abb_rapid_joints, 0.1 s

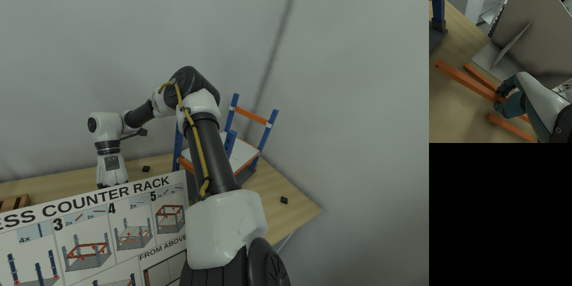R joints -36 126 78 -27 83 24, 406 -412 73, 0 0 -100, -71 70 0, 9, tips 15 34 124, 24 58 126, 5 59 125, -9 41 58, -20 38 54. Torso joints 185. Base. Head -76 29. Camera 114 -93 555, 10 -84 -53, -95 -24 20
MoveAbsJ [-35.9,126.0,77.8,-26.7,83.1,24.2], vmax, fine, tool0;
g_MoveTo 8.8;
Set_thumb [14.9,34.5,123.9];
Set_index [23.7,58.1,125.8];
Set_middle [5.4,58.5,125.0];
Set_ring [-9.5,40.6,58.4];
Set_little [-20.5,38.2,53.9];
Set_torso [184.6];
Set_base [0.0,0.0,0.0];
Set_head [-76.5,29.4];

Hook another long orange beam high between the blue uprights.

MoveAbsJ [-35.0,126.3,77.9,-25.6,82.7,26.1], vmax, fine, tool0;
g_MoveTo 0.0;
Set_thumb [17.1,54.1,116.7];
Set_index [22.4,48.6,122.2];
Set_middle [5.9,50.9,121.1];
Set_ring [-9.6,40.8,57.9];
Set_little [-20.0,38.1,54.2];
Set_base [0.1,0.1,0.0];
